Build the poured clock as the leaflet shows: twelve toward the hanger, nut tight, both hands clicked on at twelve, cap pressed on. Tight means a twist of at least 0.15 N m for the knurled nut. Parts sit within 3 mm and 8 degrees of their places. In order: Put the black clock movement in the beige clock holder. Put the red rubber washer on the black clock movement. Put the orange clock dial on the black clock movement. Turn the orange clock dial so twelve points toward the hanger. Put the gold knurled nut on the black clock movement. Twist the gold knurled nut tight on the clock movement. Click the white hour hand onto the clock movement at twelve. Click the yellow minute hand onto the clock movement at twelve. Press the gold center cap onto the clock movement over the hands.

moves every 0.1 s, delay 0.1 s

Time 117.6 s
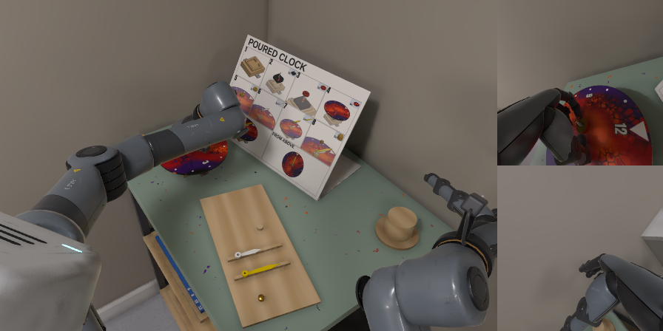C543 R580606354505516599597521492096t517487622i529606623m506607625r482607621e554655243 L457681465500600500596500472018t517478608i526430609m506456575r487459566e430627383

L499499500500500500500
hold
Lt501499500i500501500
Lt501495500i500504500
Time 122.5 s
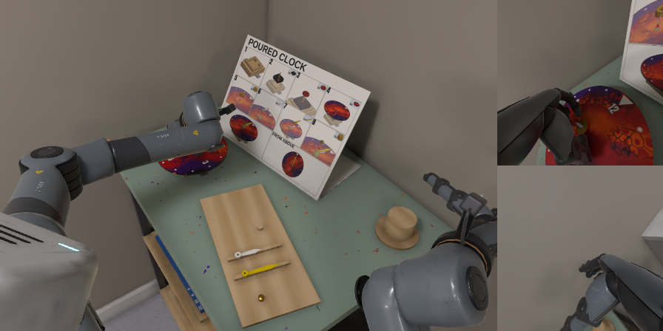C543 R580606354505516599597521492096t517487622i529606623m506607625r482607621e553655243 L456681466501600500574500433019t517478608i526429609m506456575r487460567e414625380

L503500497499471501500
L501499498499484500500
L500500499
hold
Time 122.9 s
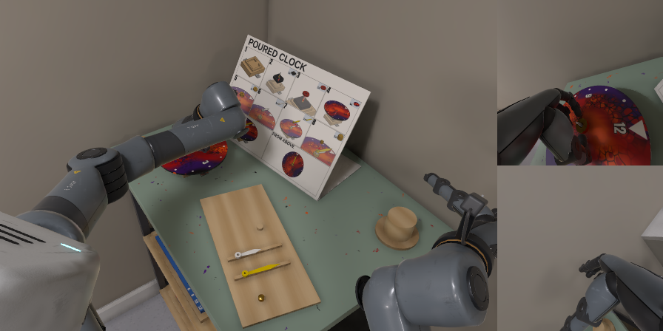C543 R580606354505516599597521492096t517487622i529606623m506607625r482607621e554655243 L457681465500600500596500472019t517478608i526429609m506456575r487460567e430627382

hold
Lt500497500i500503500
L501500500500501500500t500495500i499505500
hold
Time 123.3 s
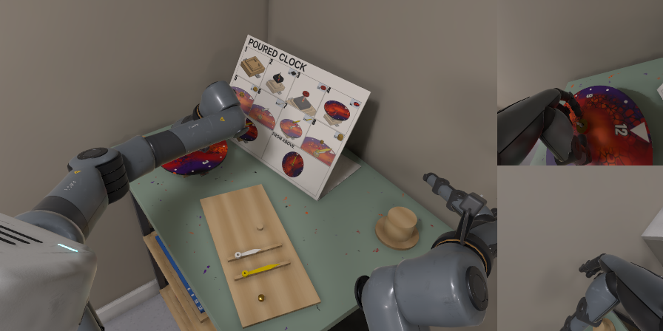C543 R579606354505515599597521492096t517487622i529606623m506607625r482607621e554655243 L457681465500600500596500473018t517477608i526430609m506456575r487460567e431627382

L499500500500502500500i499505500
L499500500500504500500i499505500
L499500500500508500500t500499500i500505500e487496500
L499500500500520500500t500498500i500499500
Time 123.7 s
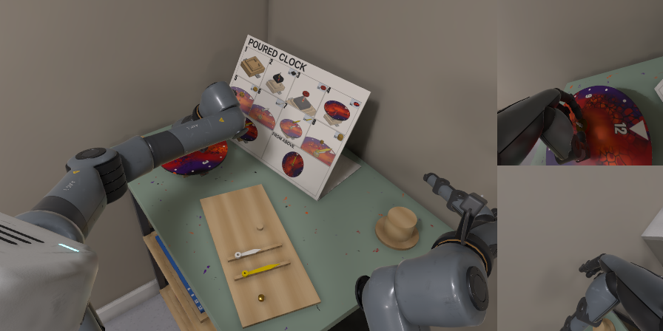C543 R580606354505515599597521492096t517487622i529606623m506607625r482607621e554655243 L457681465500600500595500469010t517473608i525436609m506456575r487460567e429627382

L498500501500532500500t500499499i500502499
L497500502499542500500t501495497i500507496m500500497r500500497
L497500502499549500500t500498498i499505498
L498501502499552499500t500496498m500500497r500500497e452475489
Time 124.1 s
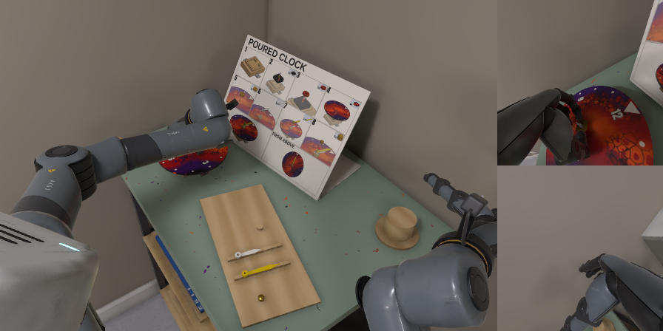C543 R580606354505515599597521492096t517487622i529606623m506607625r482607621e553655243 L456681466500600500573500432010t517473608i525437609m506456574r487460566e414624381

L498501503499553499500t500495498i499506498m500500497r500500497
L498501503499553499500m500500497
L499501503500551499500t501494498i500507498m500500497r500499498
L499501503500544499500e490476496
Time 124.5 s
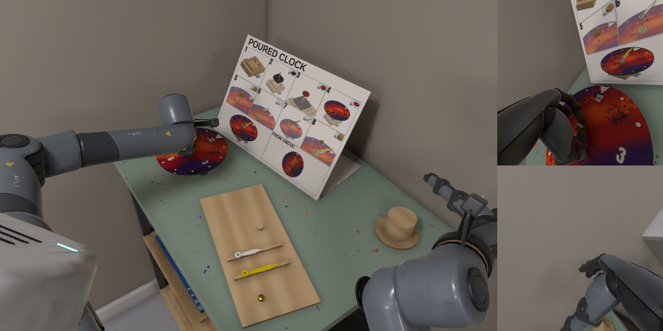C543 R580606354505515599597521492096t517487622i529606623m506607625r482607621e553655242 L457681467499600499504499400009t517472608i525437609m506456570r487460562e398614376

L499501503500538499500t501493497i499508497m500500498r500499498
L499501503500534500500
L499501503500533500500t501491496i499509496m500500498
L499501503500533500500
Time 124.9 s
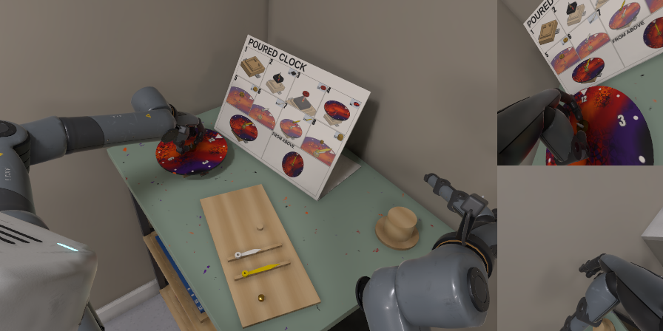C543 R580606354505515599597521492096t517487622i529606623m506607625r482607621e553655242 L457681468499600500446500416009t517472608i525437609m506456567r487458560e396607376

L500501503500533500500t501490496i499510495m500500498r500499498
L500501503499531500500
L500501503499528500500t501489495i499511494
L500502502499519500500
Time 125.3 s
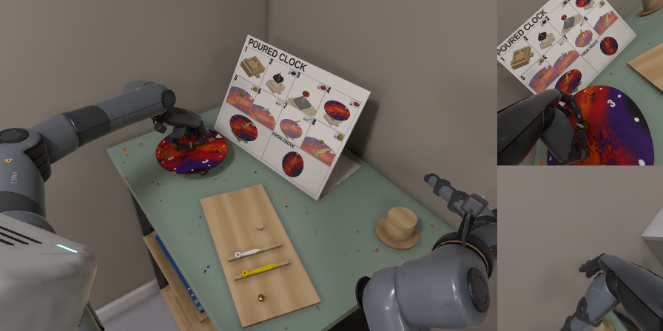C543 R580606354505515599597521492096t517487622i529606623m506607625r482607621e553655242 L458680468499600500413500450009t517473608i525438609m506456565r487458558e402614378

L500502501t501488495m500499499r500500499
L499502501500502500500
hold
hold
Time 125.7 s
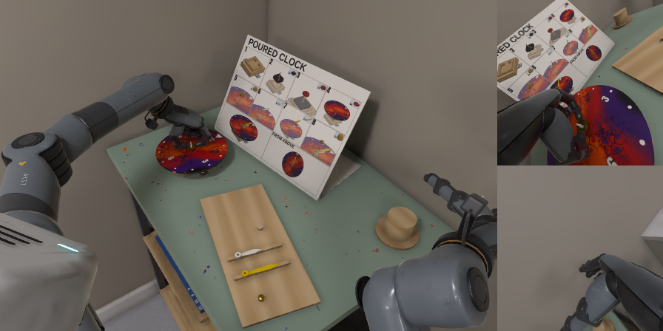C543 R580606354505515599597521492096t517487622i529606623m506607625r482607621e553655243 L458680468500600500406500466010t517472608i525438609m506455564r486457557e407617380

L498501502499497500500t501490495i499510495m500500499
L497501502500492500500t501495498i500505498
L496500502500480500500t501500500i500499500m500500501
L495501502500469500500t500501500m500500501
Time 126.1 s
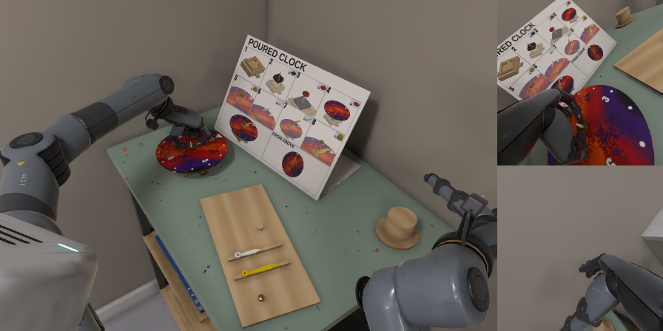C543 R580606354505515599597521492096t517487622i529606623m506607625r482607621e553655243 L458680468500600500407500463010t517472608i525438609m506455564r486457557e406616380

L495501500500465500500t500502500i500498500
L497501498500465500500t499504500i500498500
L499500497500466499500t500505500i500496500
L501500497501465499500i500494500m500501504r500501504e493503497
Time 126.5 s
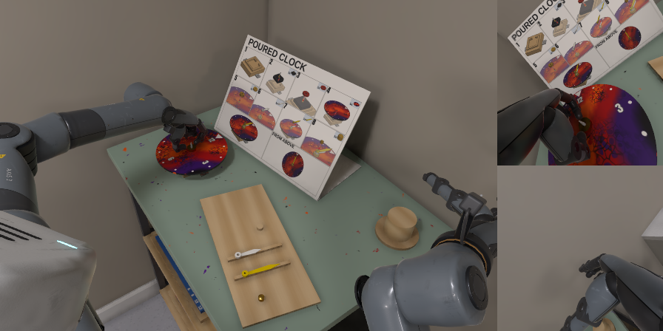C543 R579606354505515599597521492096t517487622i529606623m506607625r482607621e553655243 L456681468499600499436499423013t517474608i526435609m506455564r486457557e397608376

L500500498501462500500m500501507r500501505e496517497
L499501498500459500500m500501508r500501505
L500500498501454500500r500501505
L501500498501449500500m500500504r500501505
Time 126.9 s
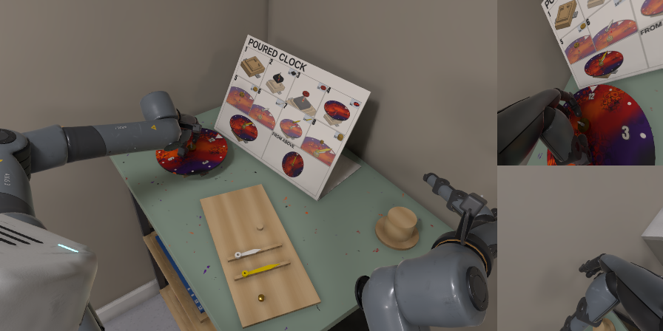C543 R579606354505515599597521492096t517487622i529606623m506607625r482607621e554655243 L456681467500600499486499401019t517478608i526429609m506456571r487459562e395612375

L502500497501447500500
L502500497500446501500
L503500497500446501500e553520512
L504500497500449501500
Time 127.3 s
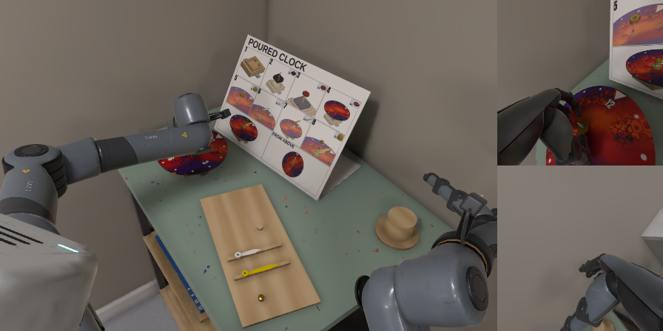C543 R579606354505515599597521492096t517487622i529606623m506607625r482607621e554655243 L456681466501600500559500419019t517478608i526429609m506456575r487460566e408623379

L503499497500459501500
L503500497499470501500
L501500498499484501500
hold
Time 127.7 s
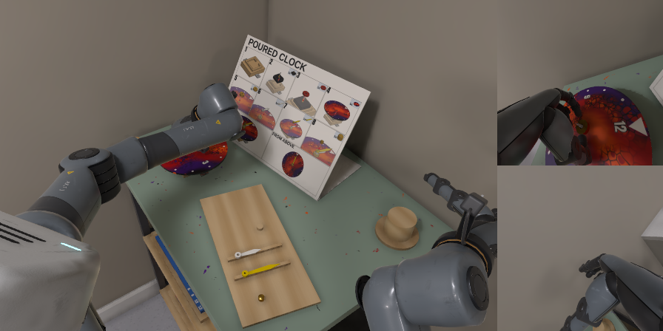C543 R580606354505516599597521492096t517487622i529606623m506607625r482607621e553655243 L457681466501600501595500468019t517478608i526429609m506456575r487460566e429628382

hold
hold
Lt500496500i499503500
Lt500495500i499505500
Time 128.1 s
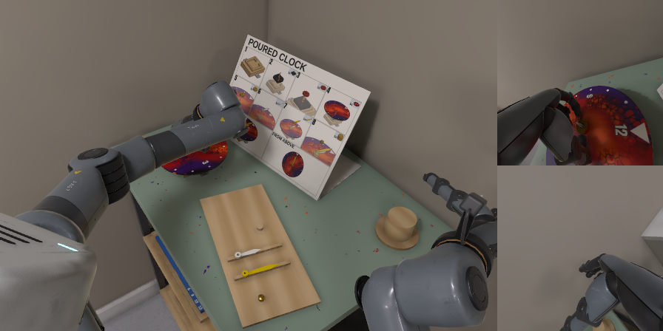C543 R579606354505515599597521492096t517487622i529606623m506607625r482607621e553655243 L457681465500600500596500472019t517478608i526429609m506456575r487460566e431628382

L500500500500501500500
L500500500500502500500t500497500i499505500
L499500500500504500500i499505500e492497500
L499500499500508500500i499505500
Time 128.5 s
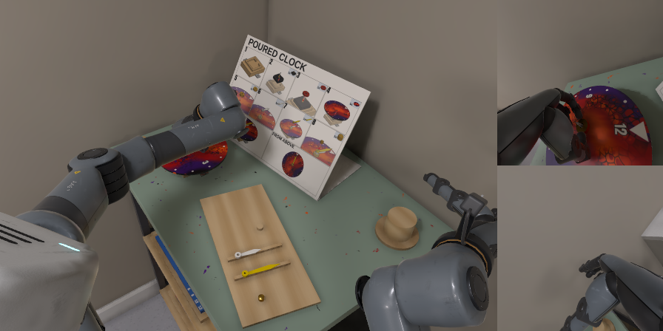C543 R580606354505515599597521492096t517487622i529606623m506607625r482607621e553655243 L457681465500600500596500471012t517473608i526435609m506456575r487460566e430628382

L499500500499520500500t500498500i500499500
L498500501499532499500t501499498i500503498
L497500502500542499500t501494497i500507496m500500497r500500498
L497500502500549499500t500497498i499506498r500500497e448479492
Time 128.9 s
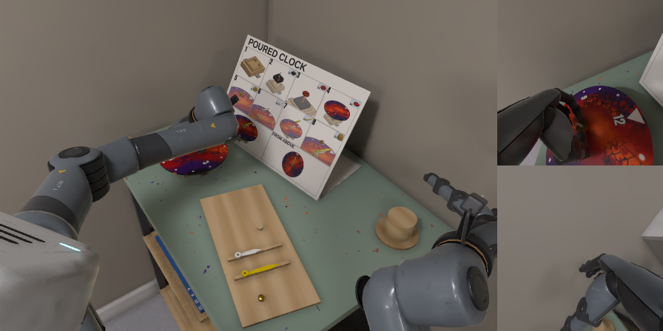C543 R580606354505515599597521492096t517487622i529606623m506607625r482607621e553655243 L457681466500600500584500445009t517472608i525437609m506456575r487460566e420626381

L497500503499552500500t500495498i499506498m500500497
L497500503499553500500t501494498m500500497r500500497
L498501503499553499500t501493497i500508497
L499501503500551499500t501492497m500500498r500499498
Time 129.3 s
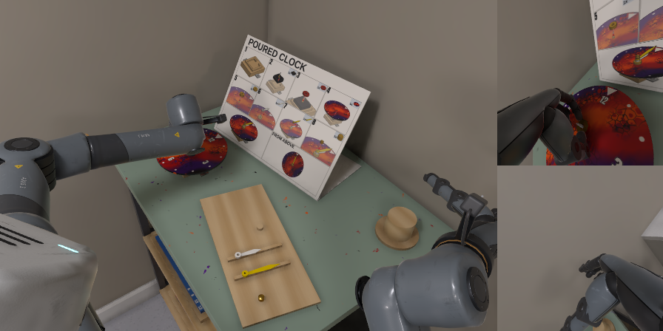C543 R580606354505515599597521492096t517487622i529606623m506607625r482607621e554655243 L456681467499600499523500403009t517473608i525437609m506456571r487460563e400616377

L499501502500545499500i499509496m500500498e491478498
L499500502500538499500t501491497i499510496r500499499
L498501503500534500500
L498501503500533500500t501490496i499511495m500500499r500500499
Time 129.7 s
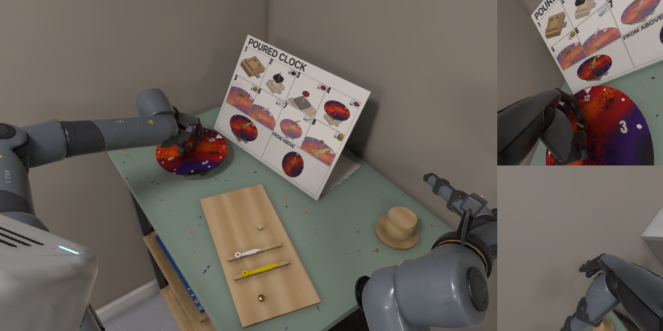C543 R580606354505515599597521492096t517487622i529606623m506607625r482607621e554655243 L457681468500600500457500410009t517473608i525437609m506456568r487459561e395608376

L499501503500533500500
L500501503500533500500t500488495i499512494m500500499r500500498
L500501502499531500500
L501501501499528500500t500487494i499513493m500500499
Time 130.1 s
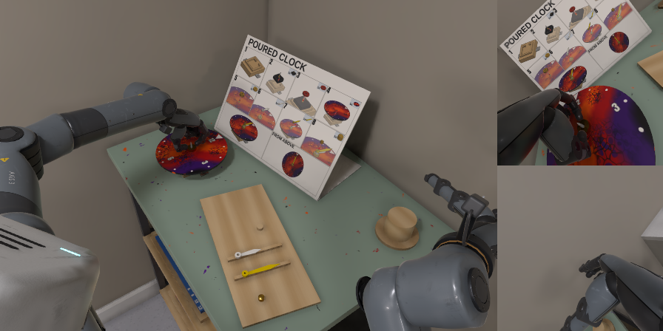C543 R580606354505515599597521492096t517487622i529606623m506607625r482607621e554655243 L457680468499600501420500440010t519473608i525437610m506456567r487458560e400613377

L501501500499520500500
Lt501487494i499514492m500499498r500499499
hold
Lt501485493i499515491
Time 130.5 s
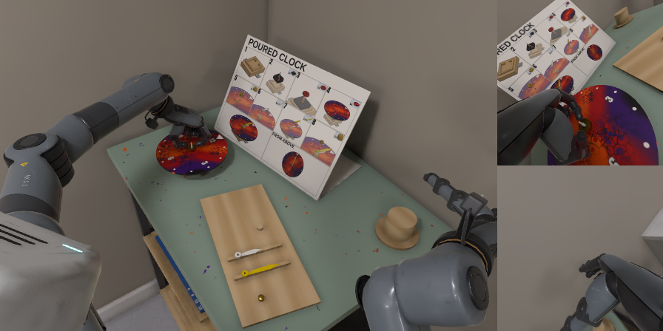C543 R580606354505516599597521492096t517487622i529606623m506607625r482607621e554655243 L458681469500600500406500465009t518472608i525437609m506456566r487458559e408618380

Lt501486494i499514492m500500499r500500499
Lt500494498i499507497
Lt500501500i500500501m500500501r500500501
Li500499500m500500501r500500501
Lt500502500i500498500
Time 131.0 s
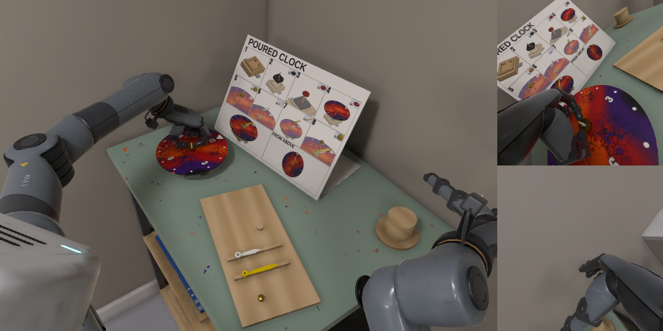C543 R580606354505515599597521492096t517487622i529606623m506607625r482607621e554655243 L458681469500600500406500465009t518472608i525437610m506455565r487458558e408618380

Lt500503500i500497500
Lt500505500i500496500
Lt500505500i501492500m500501504r500501503
Li501493499m500501506r500502506
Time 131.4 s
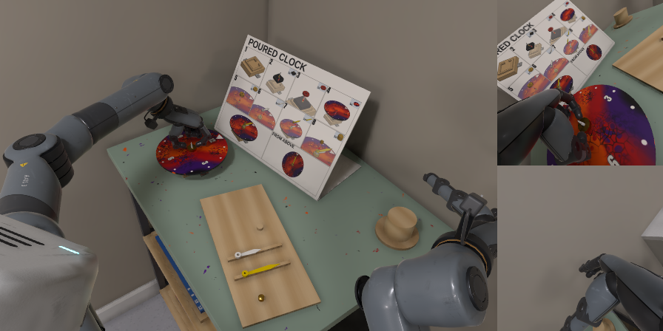C543 R579606354505515599597521492096t517487622i529606623m506607625r482607621e554655243 L457681469500600500406500465014t518475608i526434610m506455566r487458558e408618380

Lt499502500i500496500m500501507r500502506
Li500500499m500500505r500501505
Li500501500m500500503
Lm500500502
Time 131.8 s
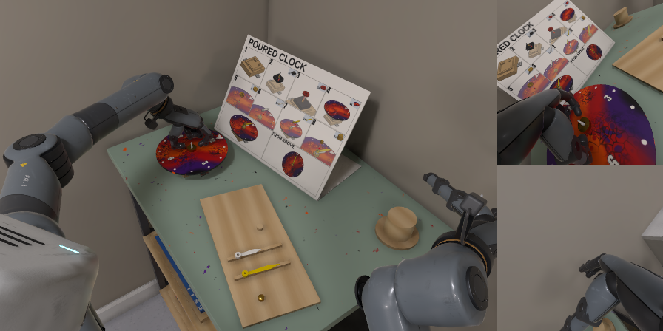C543 R579606354505515599597521492096t517487622i529606623m506607625r482607621e554655243 L457681469500600500406500465020t517479608i526428609m506457573r487460565e408618380

hold
hold
L500499499500498500500t500499500i500501500
L500499498500494500500t501496499i500503499m500500499r500500499
L499500499501482500500t500498500i500501500m500499500r500500501
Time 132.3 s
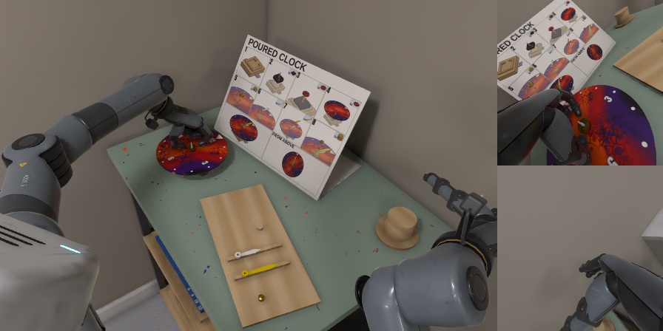C543 R580606354505515599597521492096t517487622i529606623m506607625r482607621e554655243 L458681469500600500407500463019t517479608i526429609m506457575r487460566e407618380

L498500499501472500500t500499500
L497500498500468500500t500501500m500500501r500500501
L498499498500467499500
L500500497500467499500
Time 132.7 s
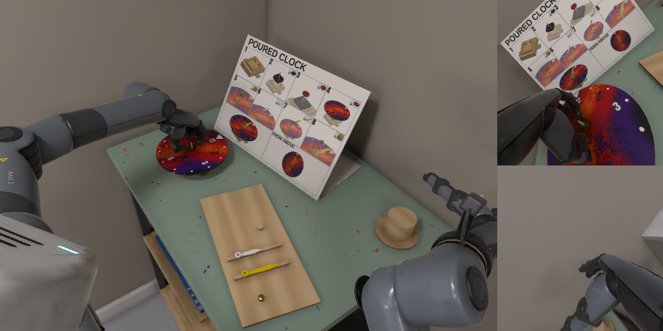C543 R579606354505515599597521492096t517487622i529606623m506607625r482607621e554655243 L457681468499600500429499430018t517477608i526430609m506456575r487460567e398611377

L501501497500466499500e491501494
L500501498501464500500
L499500498501460500500
L499500498501455500500
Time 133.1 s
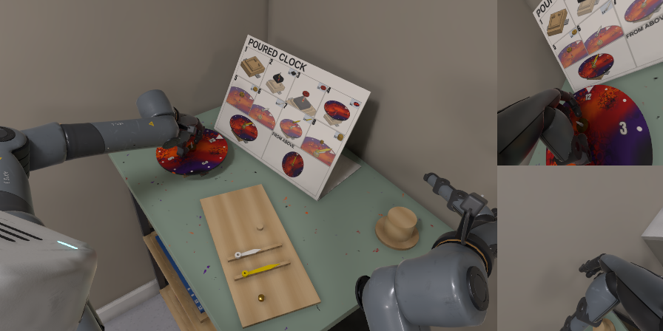C543 R580606354505515599597521492096t517487622i529606623m506607625r482607621e553655242 L457681467499600499466499406018t517477607i526430609m506456575r487460567e395610375

L500500498501452500500
L501500498500452500500
L502499498500457501500
L502499498500466501500
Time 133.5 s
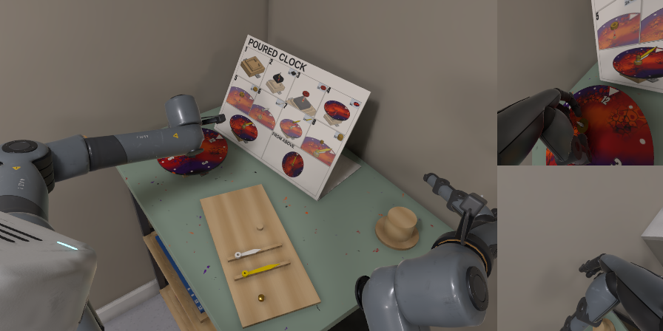C543 R580606354505516599597521492096t517487622i529606623m506607625r482607621e553655242 L456681466501600500541500409018t517477607i526430609m506456575r487460567e401619377

L501500498500478501500
hold
hold
hold
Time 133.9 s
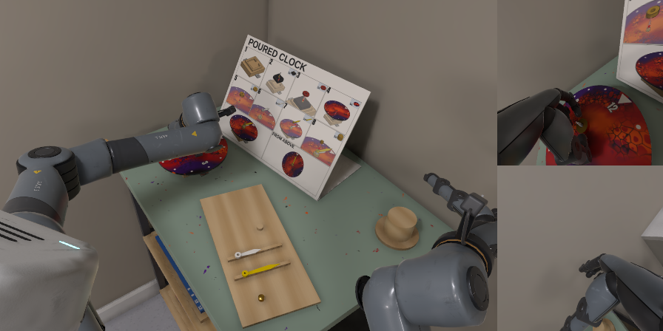C543 R580606354505515599597521492096t517487622i529606623m506607625r482607621e553655242 L457681466500600500563500423018t517477607i526430609m506456575r487460567e410624379

hold
Lt500495500i500505500
L499500500
Li500505500
L499500500500502500500i500505500
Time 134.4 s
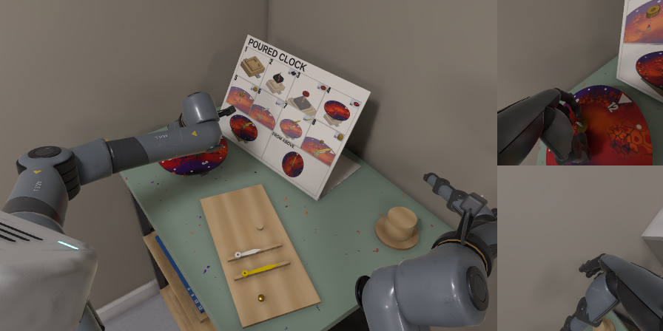C543 R580606354505515599597521492096t517487622i529606623m506607625r482607621e553655242 L456681466500600500563500423013t517474608i526433609m506456575r487460567e410624379

L500500500500504500500t500499500i500505500
L500500500500508500500t500498500i500502500
L500500501500520500500t500499499i500503498m500500499r500500499
L499501501499533500500t500498499i500503498m500500498r500500498
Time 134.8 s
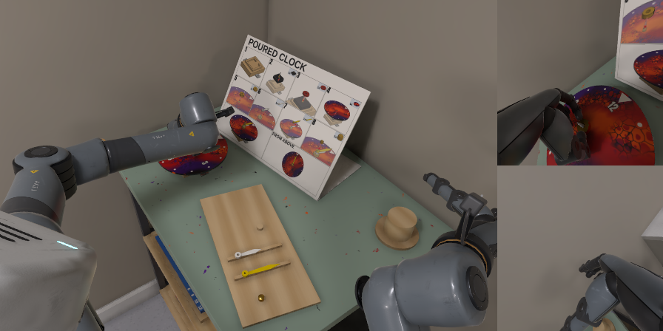C543 R580606354505515599597521492096t517487622i529606623m506607625r482607621e553655242 L456681466500600500560500420010t517473608i525437609m506456575r487460567e408623379

L499501502499544499500t500496498i499505498m500500497r500500497
L500500502499549499500i499505498m500500497
L500500502500547499500t500495498i499506498m500500497r500500498e480476493
L502501502500542499500i499507497r500499498e491477498
